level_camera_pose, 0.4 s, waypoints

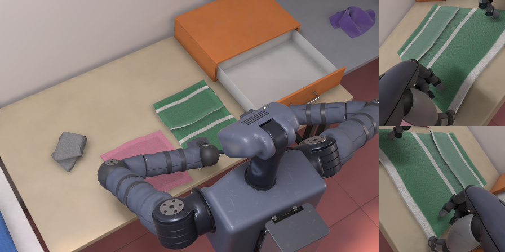R 281 1583 1133, 1 100 8, -85 -3 52, 23, tips 15 20 124, 15 73 126, 6 44 74, -10 40 66, -21 39 60. L 116 1583 1021, -1 100 3, 19 3 -98, 23, tips 15 -21 124, 15 -73 126, 6 -43 74, -10 -40 66, -21 -39 60. Base. Camera 1615, 4 80 59, 100 -4 0
R570896533501600508415497552023t500500500i500500500m500500500r500500500l500500500 L529896505499600503519503402023t500500500i500500500m500500500r500500500l500500500 B500500500

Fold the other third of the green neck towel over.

R570900533501600508415497553023 L528900506499600503518503402023
